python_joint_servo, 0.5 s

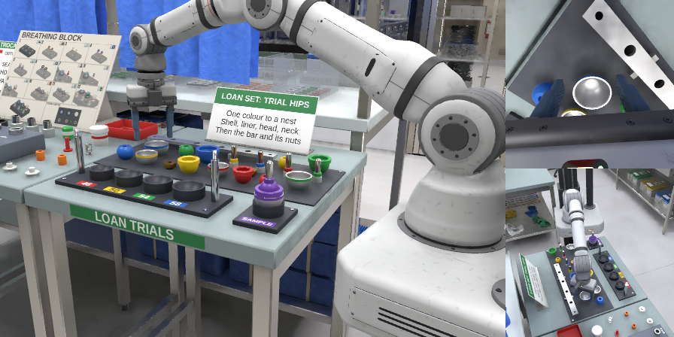R joints 3 59 50 0 71 28, 784 -34 50, 0 0 -100, -51 -86 0, 69. Torso joints 421. Camera -105 752 359, 57 -76 -32, -80 -60 2
arm.servo_j([0.047, 1.030, 0.877, 0.001, 1.233, 0.485])
arm.gripper.move(0.069)
torso.move(0.421)

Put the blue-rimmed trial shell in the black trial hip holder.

arm.servo_j([0.035, 0.960, 1.022, 0.001, 1.158, 0.496])
